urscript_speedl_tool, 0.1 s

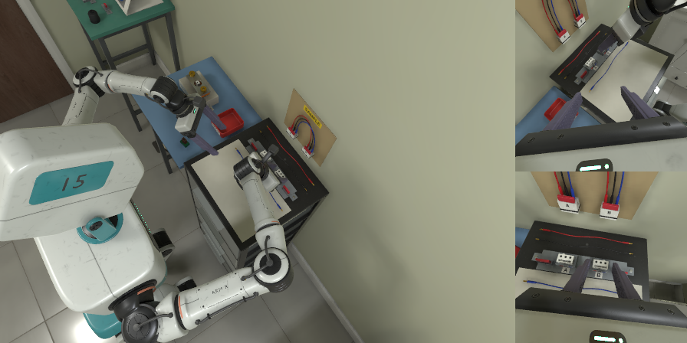R 164 1072 498, 47 81 34, 58 1 -82, 53. L -51 998 586, 58 81 -13, -21 0 -98, 94. Base. Camera 1128, 8 90 42, 100 -8 0

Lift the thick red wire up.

speedl(in_tool([-0.011, 0.038, -0.062, 0.32, 0.16, -0.29]), a=5) # right
rq_move(152) # right
speedl(in_tool([0.100, -0.111, 0.153, -0.17, 0.15, 0.23]), a=5) # left
rq_move(107) # left
set_base([0.000, 0.000, 0.00])
